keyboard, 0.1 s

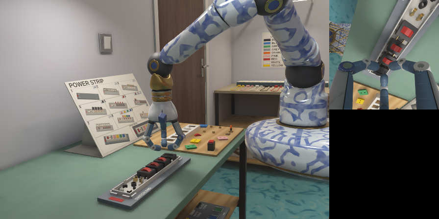R -12 279 838, 1 100 1, -87 0 49, 25, tips 0 -20 133, 18 10 133, -18 10 133. Base. Camera 348, -1 19 98, 100 4 0

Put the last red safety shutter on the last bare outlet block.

> d9 r1 w15 q2 z24 thumb 0 -2 1 index 3 2 1 middle -2 1 1
